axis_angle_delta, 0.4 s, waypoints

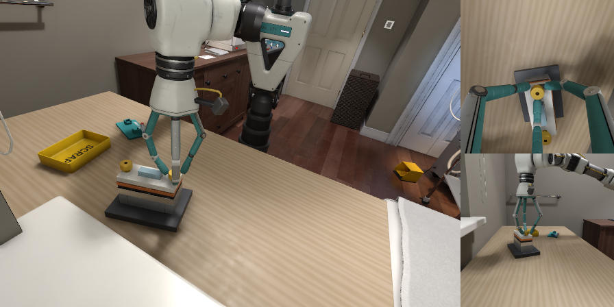R 710 -31 895, 0 0 -100, 89 -45 0, 29, tips 0 -21 199, 19 10 199, -18 10 199. Base. Camera 1042 172 1214, -80 -22 -55, -35 93 14

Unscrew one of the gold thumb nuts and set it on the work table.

position: 0.0 -0.1 0.0; rotation: 0.00 0.00 -1.00 57.3; gripper: 3.0; thumb: 0.0 -0.1 0.0; index: 0.0 0.0 0.0; middle: -0.1 0.0 0.0
base: 0.0 0.0 0.0
